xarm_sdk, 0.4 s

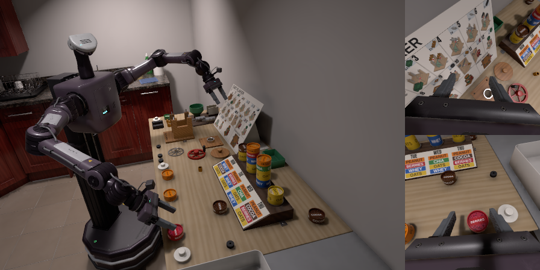R 681 -498 77, 69 29 -67, 38 -92 0, 71. L 698 261 242, 54 -20 -82, -34 -94 0, 71. Base. Camera 1015 -1102 735, -28 85 -45, 96 28 -7
right.set_servo_cartesian([680.9, -498.2, 76.9, -179.8, -48.0, 22.5])
right.set_gripper_position(550)
left.set_servo_cartesian([698.3, 261.5, 241.9, 179.9, -35.3, -20.0])
left.set_gripper_position(549)
base.move(0.0, 0.0, 0.0)

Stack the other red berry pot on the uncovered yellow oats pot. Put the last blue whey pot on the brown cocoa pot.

right.set_servo_cartesian([683.6, -507.9, 60.6, -180.2, -50.0, 22.1])
left.set_servo_cartesian([694.7, 358.8, 270.8, 179.9, -33.8, -13.3])
base.move(0.1, -0.2, 0.0)
